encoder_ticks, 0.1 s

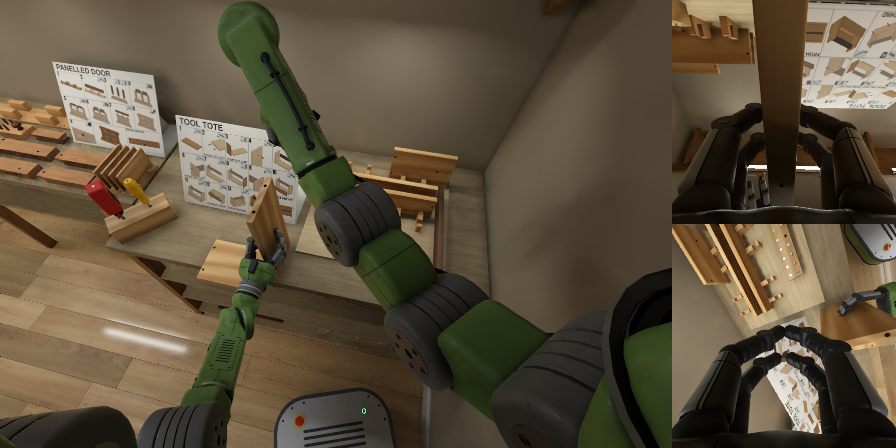R joints -26 43 39 44 59 -165 -43, 631 4 1209, 20 -18 -96, -69 67 -27, 0, tips 18 -5 146, 18 8 146, -18 9 147, -18 -10 147. L joints -1 -33 65 21 162 -48 127, 569 107 940, 94 -35 0, 35 94 0, 9, tips 19 12 146, 18 -13 146, -18 -12 146, -18 13 145. Torso joints 830. Base. Camera 104 -9 1664, 55 -7 -83, -13 -99 0
1748,2535,2491,2545,2716,167,1560,0,18,-5,146,18,8,146,-18,9,147,-18,-10,147,2040,1674,2790,2285,3889,1500,3489,9,19,12,146,18,-13,146,-18,-12,146,-18,13,145,830,0,0,2048

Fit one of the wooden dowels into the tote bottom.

1735,2560,2448,2564,2719,166,1403,0,18,-3,145,18,4,144,-18,2,145,-18,-3,144,2041,1676,2786,2284,3890,1496,3489,0,19,-21,126,17,35,107,-19,36,105,-19,-33,111,830,0,0,2048
